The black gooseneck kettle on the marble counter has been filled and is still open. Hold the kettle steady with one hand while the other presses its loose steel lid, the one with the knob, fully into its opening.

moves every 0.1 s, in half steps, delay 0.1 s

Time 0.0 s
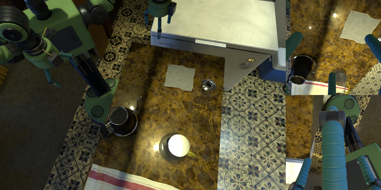C568 R419623324500600500415500448102e352580308 L512632385500600500585500552102e492594449

hold
R502498489504502497500 L508512501500506498500
R507494474511506492500 L521532502499514494500
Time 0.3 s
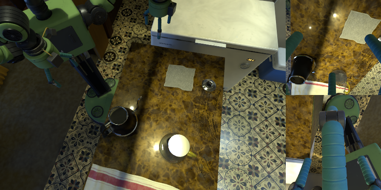C568 R419623324500600500415500448102e352580308 L512632385500600500585500552102e492594449

R514490453519510484500 L538560505498526488500
R520486431526512477500 L552584507499534484500
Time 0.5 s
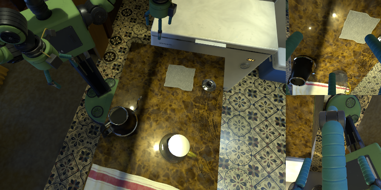C568 R419622322502600503414503449102e352580307 L513634385502600499587499549102e493595449

R523486418532516474500 L563600509499542482500
R524488412533516471500 L567608508498544480500e525588526
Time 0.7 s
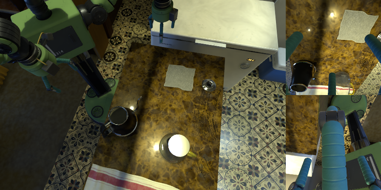C568 R421621317509599510413512453102e350583305 L518641386506600499591495540102e495600451

R524500412533518471500 L568608506498546480500e515576528
R524516412533518469500 L572606503498548478500e506556523
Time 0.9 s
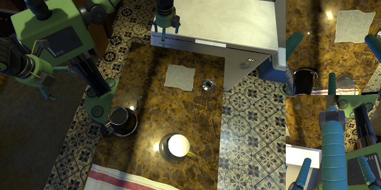C568 R423620310517597519412523459102e348587301 L523649386510599497595491529102e497608453

R524540412533518469500 L575600498498548478500
R524564410533518469496 L581596489498548478497
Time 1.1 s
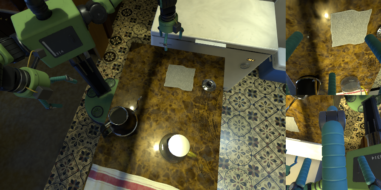C568 R425621303525593527412534465102e346591298 L529658387515599495598486516102e498613455

R524586412531518472500e472582458 L588588480498546478500
R523602416530516474495e473584464 L596584470498546478492
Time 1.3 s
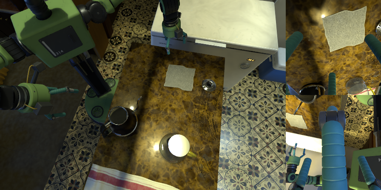C568 R427626297534588534414544473099e344597294 L535665386520598492598480504099e499616456

R521612425528514476500 L604574460498546478500
R520620431526514477500 L611570453498548478495
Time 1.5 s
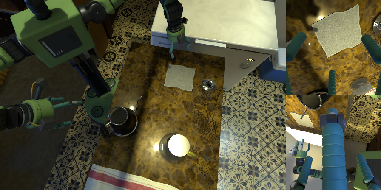C568 R429634290542582539416552481097e342604291 L542672383524596488596475491094e500619455

R517622438525514479500 L618560444498546478500
R517624438523514480496 L622556437498546478495
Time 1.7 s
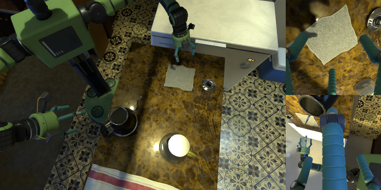C568 R430644285548576544419558488097e340611289 L551677380528595484593469479089e503627452

R515626440523512480500e503588483 L623550428496544478500
R515626438521512480500e514592485 L624546424498542478495
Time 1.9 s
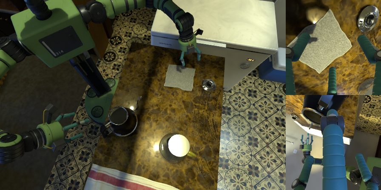C568 R432653280553571547422563494093e340619287 L560681375531593480588464468084e506639446

R514618444521510482500e519588492 L624542422498542478500
R511602451517510485500e522588496 L623540420498542480497
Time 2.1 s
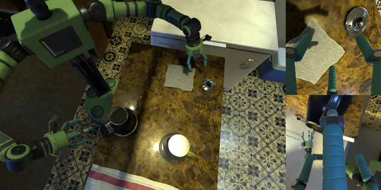C568 R433663275559565549426567501093e340625286 L570685369533591475581459458079e508648438

R508574466512508490500e520574498 L612536426498540480500
R505542481e510544500 L598532435499534482500
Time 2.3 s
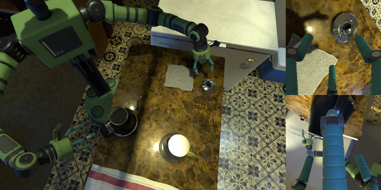C568 R434671271562559551429570506093e342633285 L580688362534589471574455449076e509653427

L571522454499524486500
hold
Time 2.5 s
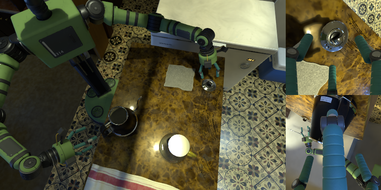C568 R434675270564558551430571508093e343638285 L588690357535588467566452442075e510653416

hold
hold
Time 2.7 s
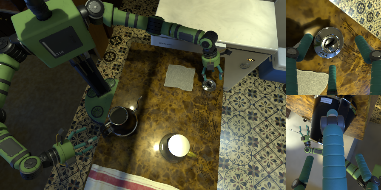C568 R434675270564558551430571508093e343638285 L591691355536587466563451440075e510651409

hold
hold
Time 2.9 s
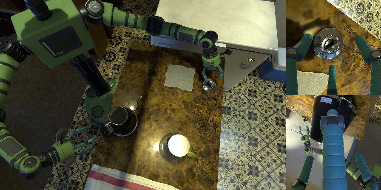C568 R434675270564558551430571508093e343638285 L591691355536587466563450440075e510651409

hold
R504504501500500500493 L499504496500500500479
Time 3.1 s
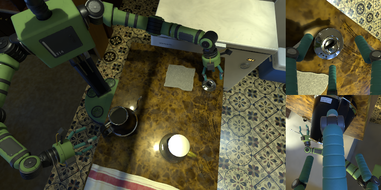C568 R434675270564558551430571508093e343638285 L591691355536587466563450440075e510651409

R523520516500498500500 L490526481500502500500
R547536532500496500500 L484550466500504500465
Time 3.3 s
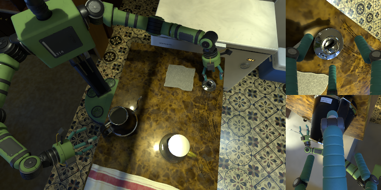C568 R434675270564558551430571508086e343638285 L591691355536587466563450440070e510651409

R554544539 L487562462
R551542535 L498556468
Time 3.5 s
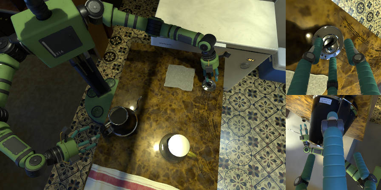C568 R438678273564558551430571507086e345639285 L589695352536587465562450439040e509652408

R542536531 L503536481
R534530528 L502516491
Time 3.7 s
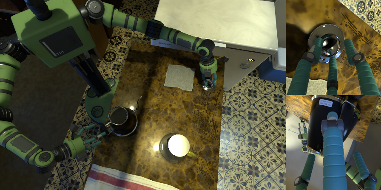C568 R442682275563558552430571507086e348641285 L589700350535587465562450439040e509654405

R522520520
R512512512
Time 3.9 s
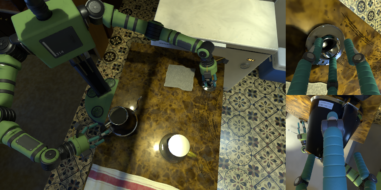C568 R445684277563558552430571507086e350643286 L589701349535587465562450439040e508654404

hold
R502502502500500500460 L502500500500500500460
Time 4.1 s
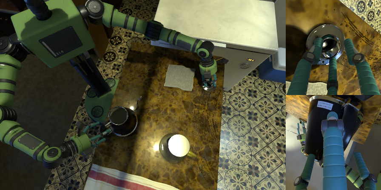C568 R446685278563558552430571507086e351643286 L589701349536587465562450439040e508654403

R500500500500500500460
R500500500500500500460 L500500500
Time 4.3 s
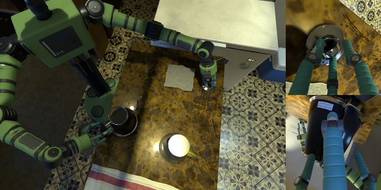C568 R446685278563558552430571507079e351644286 L590701349536587465562450439025e508654403

R500500500500500500460
R500500500500500500460
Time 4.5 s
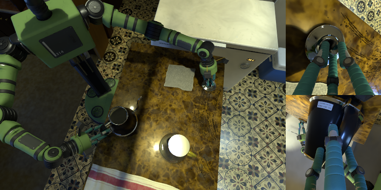C568 R446685278563558552430571507039e351644286 L590701349536587465562450439017e508654403

R498502500500500500465
hold
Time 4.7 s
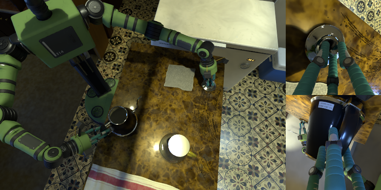C568 R446684278564558551430571508034e351643286 L590701349536587465562450439017e508654403

hold
L489482498500508500500
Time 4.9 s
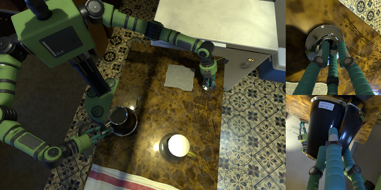C568 R446684278564558551430571508034e351643286 L590701349536587465562450439017e508654403

L477458496500518500500
L462426491500530500500
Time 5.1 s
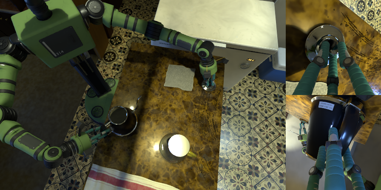C568 R446684278564558551430571508034e351643286 L589701349535587464561450438017e508654404

L447404489500540500500
L434392486500546500500
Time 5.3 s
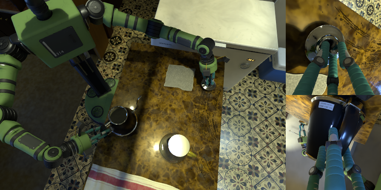C568 R446684278564558551430571508034e351643286 L586695348532587462555450433017e509654407

L421392482500550500500
L407398481500548500500
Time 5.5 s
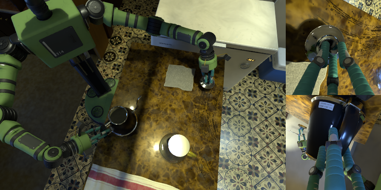C568 R446684278564558551430571508034e351643286 L581687347528586458547450427017e510653410

L392410477500546502500e503484540
L378422476500540502500
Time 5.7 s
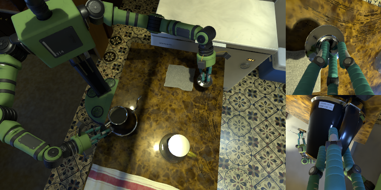C568 R446684278564558551430571508034e351643286 L574679346522586455537450422017e510651413

L369436473500534502500
L361448473500530502500
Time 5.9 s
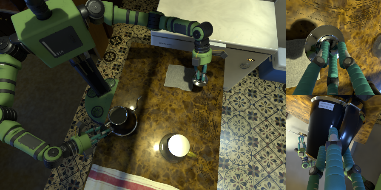C568 R446684278564558551430571508034e351643286 L565673344517587453528450418017e510650416

L358456471498528502500
L356460472500526502500
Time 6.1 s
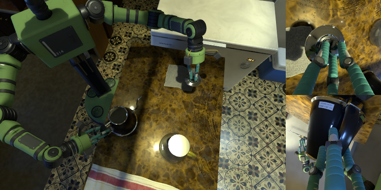C568 R446684278564558551430571508034e351643286 L555668342514587452522450416017e510650419

L356462472500526502500
L356462472500526502500
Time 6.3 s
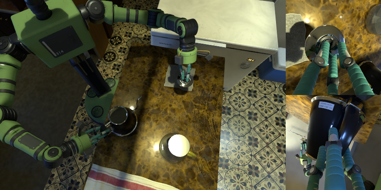C568 R446684278564558551430571508034e351643286 L544666339510586451516450415017e510651421

L356462472500526502500
L356462472498526502500
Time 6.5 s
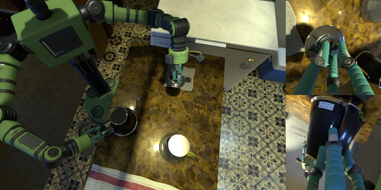C568 R446684278564558551430571508034e351643286 L533663337507587450510450414017e510651422

L356462472500526502500
L356462472500526502500
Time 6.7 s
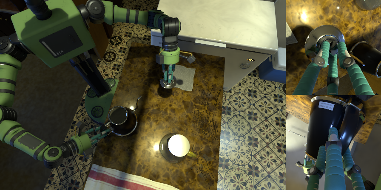C568 R446684278564558551430571508034e351643286 L522660335503587450504450414017e510651420

L360462471500526502500e504486455
L375466474500522502500e504480457
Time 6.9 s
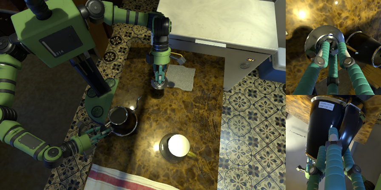C568 R446684278564558551430571508034e351643286 L511657333500587450498450413017e510651417

L399474480500518502500
L435482488
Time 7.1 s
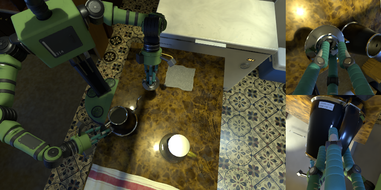C568 R446684278564558551430571508034e351643286 L501654331497587450493450413017e510650413

hold
L487496496
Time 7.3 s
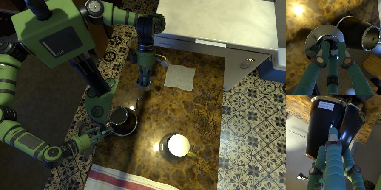C568 R446684278564558551430571508034e351643286 L496653330495587450491450414017e510649411

L496500499500502500500
hold
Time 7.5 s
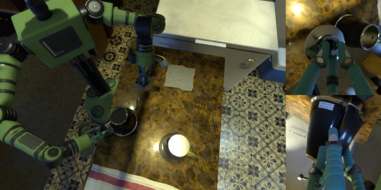C568 R446684278564558551430571508034e351643286 L495653330494587451491450414017e510649410

hold
hold
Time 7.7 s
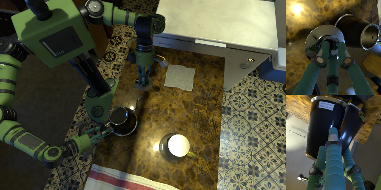C568 R446684278564558551430571508034e351643286 L495653330494587451490450414017e510649410

L485500483
L467502463e495496464
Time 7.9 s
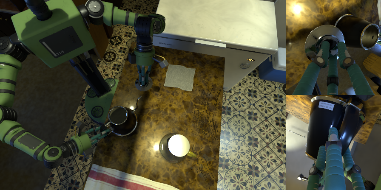C568 R446684278564558551430571508034e351643286 L495653330494587451490450414017e510649410

L446504439e493490440
L430506421e488490423
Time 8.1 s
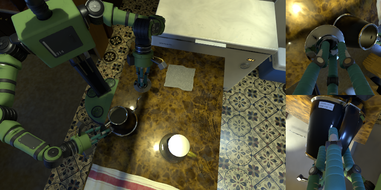C568 R446684278564558551430571508034e351643286 L492653327494587451490450414017e510649408

L420508411
L418508407
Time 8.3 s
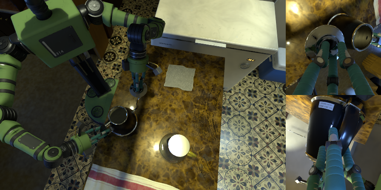C568 R446684278564558551430571508034e351643286 L487654321494587451490451414017e509648402

L415508406
L416510408
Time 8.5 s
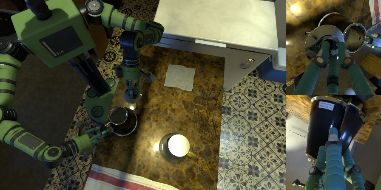C568 R446684278564558551430571508034e351643286 L481654314494587451490451414017e507647394

L416510408
L420512411
